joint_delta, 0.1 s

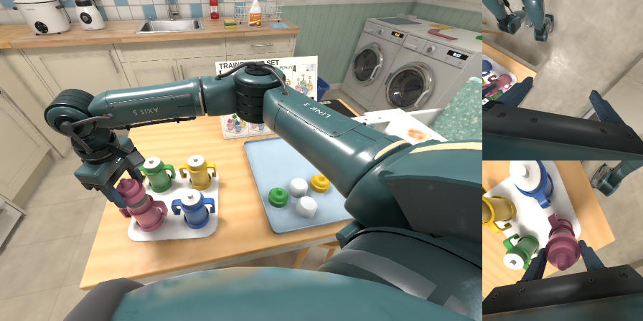R joints 89 6 -91 78 -91 89 -157, 471 37 152, 0 -1 -100, -76 66 0, 60. L joints 22 109 13 124 -54 108 -142, 262 361 372, 0 0 -100, 0 100 0, 110. Torso joints 349. Base. Head -32 45. Camera 98 -43 529, 60 -37 -71, -53 -85 0

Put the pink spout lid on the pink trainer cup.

R483504491503490485438491 B500500500
